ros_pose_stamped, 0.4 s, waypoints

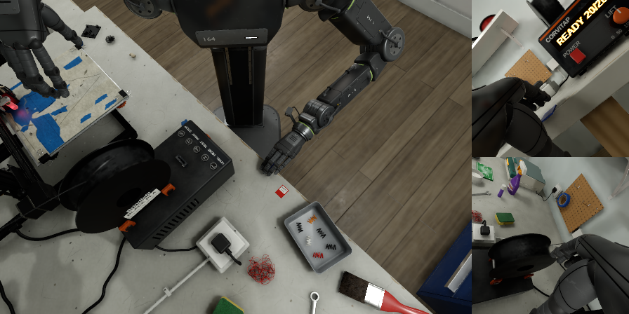R 418 -224 422, 0 0 -100, 100 0 0, 81, tips 13 -10 103, 18 89 104, 3 90 105, -11 90 102, -24 88 86. L 423 111 -11, 49 -45 -75, -55 50 -66, 81, tips 13 10 103, 18 -87 105, 3 -89 106, -11 -90 102, -24 -87 86. Camera 686 60 715, -36 -7 -93, -2 100 -7
right_pose: {position: {x: 0.4176, y: -0.2238, z: 0.4219}, orientation: {x: -0.707, y: -0.707, z: 0.000, w: 0.001}}
right_gripper: {position: 0.0806}
right_thumb: {thumb_x: 0.0125, thumb_y: -0.0103, thumb_z: 0.1033}
right_index: {index_x: 0.0178, index_y: 0.0890, index_z: 0.1043}
right_middle: {middle_x: 0.0033, middle_y: 0.0896, middle_z: 0.1053}
right_ring: {ring_x: -0.0106, ring_y: 0.0899, ring_z: 0.1022}
right_little: {little_x: -0.0237, little_y: 0.0878, little_z: 0.0858}
left_pose: {position: {x: 0.4227, y: 0.1113, z: -0.0113}, orientation: {x: -0.378, y: 0.855, z: -0.325, w: 0.142}}
left_gripper: {position: 0.0806}
left_thumb: {thumb_x: 0.0127, thumb_y: 0.0103, thumb_z: 0.1033}
left_index: {index_x: 0.0178, index_y: -0.0873, index_z: 0.1049}
left_middle: {middle_x: 0.0034, middle_y: -0.0890, middle_z: 0.1058}
left_ring: {ring_x: -0.0105, ring_y: -0.0895, ring_z: 0.1021}
left_little: {little_x: -0.0236, little_y: -0.0875, little_z: 0.0860}

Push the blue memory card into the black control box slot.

right_pose: {position: {x: 0.4175, y: -0.2237, z: 0.4220}, orientation: {x: -0.707, y: -0.707, z: -0.001, w: 0.000}}
left_pose: {position: {x: 0.4218, y: 0.1114, z: -0.0023}, orientation: {x: -0.333, y: 0.796, z: -0.467, w: 0.192}}
left_gripper: {position: 0.0636}
left_thumb: {thumb_x: 0.0129, thumb_y: -0.0005, thumb_z: 0.1046}
left_index: {index_x: 0.0176, index_y: -0.0803, index_z: 0.1056}
left_middle: {middle_x: 0.0034, middle_y: -0.0813, middle_z: 0.1050}
left_ring: {ring_x: -0.0105, ring_y: -0.0748, ring_z: 0.1022}
left_little: {little_x: -0.0227, little_y: -0.0778, little_z: 0.0913}
